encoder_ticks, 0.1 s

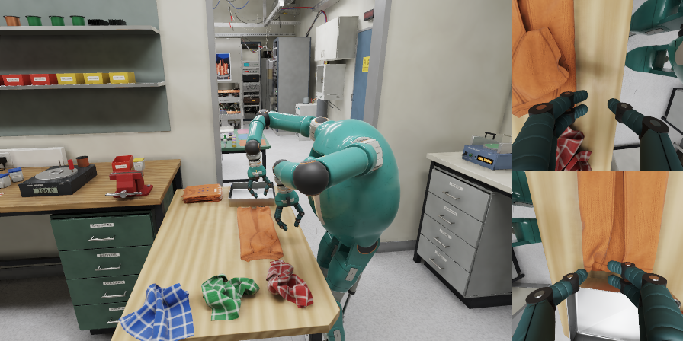R joints 93 62 -90 121 97 -73 76, 343 -157 105, -14 1 -99, 99 0 -14, 28, tips 0 -23 145, 12 22 146, -12 22 147. L joints 85 64 -84 137 -90 77 -91, 260 155 101, -15 -1 -99, -99 1 15, 27, tips 0 23 146, 12 -22 146, -12 -22 147. Torso joints 482. Base. Camera 487 1149 668, -9 -94 -32, -99 10 -2
3106,2748,1020,3420,3149,1212,2912,28,0,-23,145,12,22,146,-12,22,147,3013,2774,1097,3606,1019,2921,1017,27,0,23,146,12,-22,146,-12,-22,147,482,0,0,2048

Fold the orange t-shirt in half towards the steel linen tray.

3106,2749,1020,3420,3149,1212,2912,28,0,-23,145,12,22,146,-12,22,147,3013,2773,1097,3606,1019,2921,1018,28,0,23,146,12,-22,147,-12,-22,147,482,-5,28,2047
